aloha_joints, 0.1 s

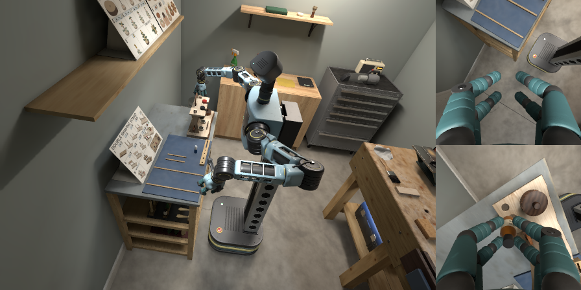R joints 72 74 -87 58 -87 75 15, 443 -607 161, 0 0 -100, -85 53 -1, 12, tips 18 -14 131, 19 14 131, -19 15 132, -19 -15 131. L joints 74 135 -69 133 -60 75 -155, 263 418 341, 24 -26 -93, -87 -48 -9, 21, tips 19 18 131, 19 -19 131, -19 -19 131, -19 18 131. Torso joints 817. Base. Camera 249 1030 1155, 0 -74 -67, -99 -9 11
[1.287, 2.359, -1.202, 2.321, -1.039, 1.309, -2.698, 0.19, 0.019, 0.018, 0.131, 0.019, -0.019, 0.131, -0.019, -0.019, 0.131, -0.019, 0.018, 0.131, 1.261, 1.295, -1.516, 1.007, -1.513, 1.313, 0.261, 0.10, 0.018, -0.014, 0.131, 0.019, 0.014, 0.131, -0.019, 0.015, 0.132, -0.019, -0.015, 0.131, 0.817, 0.000, 0.000, 0.000]

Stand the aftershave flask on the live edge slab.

[1.286, 2.358, -1.202, 2.320, -1.039, 1.309, -2.698, 0.19, 0.019, 0.019, 0.132, 0.019, -0.019, 0.131, -0.019, -0.019, 0.131, -0.019, 0.018, 0.131, 1.178, 1.295, -1.538, 1.061, -1.495, 1.208, 0.309, 0.10, 0.018, -0.014, 0.132, 0.019, 0.014, 0.131, -0.019, 0.002, 0.127, -0.019, -0.004, 0.127, 0.817, 0.000, 0.000, 0.000]
